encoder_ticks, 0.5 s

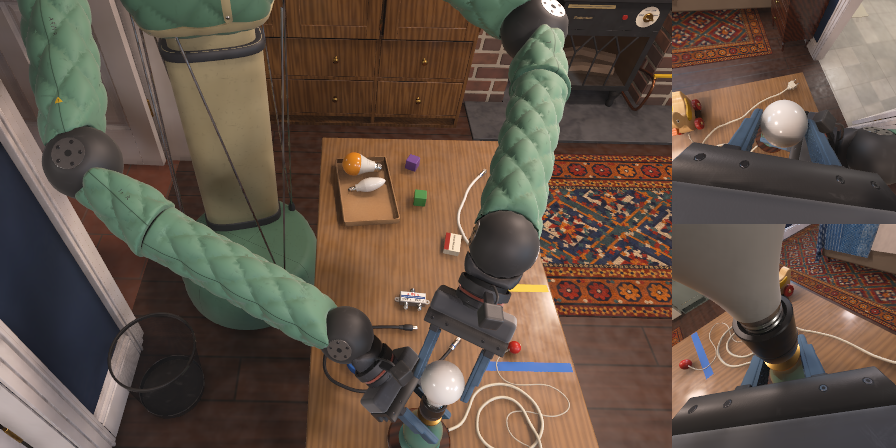R joints 60 1 -85 52 -145 19 -149, 992 270 108, 62 58 -53, 69 -73 0, 36. L joints 61 45 -69 82 77 -46 -11, 979 261 253, 48 -45 -75, -67 -74 1, 58. Torso joints 875. Base. Camera 1230 40 930, -63 15 -76, 22 97 1
2727,2063,1081,2642,403,2263,355,36,2743,2559,1262,2985,2929,1526,1925,58,875,0,0,2048

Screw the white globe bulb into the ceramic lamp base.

2728,2064,1080,2643,404,2262,354,31,2755,2553,1252,2984,2903,1496,1981,68,875,0,0,2048
